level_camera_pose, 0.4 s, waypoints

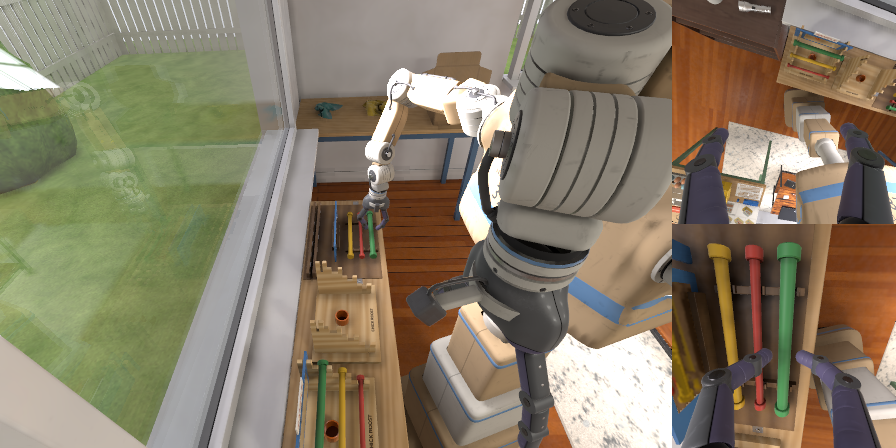R 97 864 946, -10 100 1, 100 10 -2, 27, tips 0 -22 146, 0 22 147. L 129 339 167, 0 100 0, -30 0 95, 126, tips 0 75 146, 0 -74 147. Base. Camera 1800, -3 67 75, 100 4 0
R524716487490600501600510498027t500500500i500500500 L532585292500600500470500595126t500500500i500500500 B500500500

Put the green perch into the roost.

R524723486492600500600508499027
